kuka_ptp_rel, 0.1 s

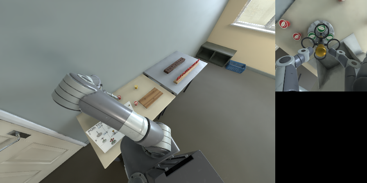R joints -53 48 -40 100 25 56 92, 575 225 1060, 0 0 -100, -38 -92 0, 42, tips 0 -34 176, 30 124 157, 0 31 178, -30 123 158. Torso joints 955. Base. Camera 9 126 1818, 57 -26 -78, -41 -91 0

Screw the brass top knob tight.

GRIP(29.8)
SET_thumb({thumb_x 0.0, thumb_y 6.1, thumb_z 0.0})
SET_middle({middle_x 0.0, middle_y -6.1, middle_z 0.0})
